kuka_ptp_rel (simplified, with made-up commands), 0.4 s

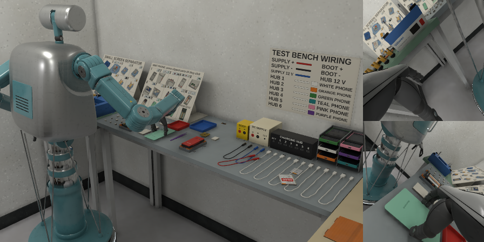R joints 15 50 -9 99 86 -87 -75, 386 -325 821, 0 -1 -100, 1 100 -1, 65, tips 15 8 124, 21 89 126, 4 88 125. L joints -66 -9 23 129 60 -29 -56, 80 306 720, 0 0 -100, -100 -1 0, 96, tips 15 12 123, 21 -106 124, 4 -106 125. Torso joints 295. Base. Camera -846 -1575 1543, 70 62 -36, 66 -75 -1

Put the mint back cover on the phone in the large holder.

R: PTP_REL {A1 0.13, A2 0.24, A3 0.17, A4 0.48, A5 0.26, A6 -0.25, A7 0.51}
R: GRIP(43.6)
R: SET_thumb({thumb_x -0.1, thumb_y 4.9, thumb_z 0.1})
R: SET_index({index_x 0.0, index_y -3.6, index_z -0.2})
R: SET_middle({middle_x 0.0, middle_y -3.8, middle_z 0.2})
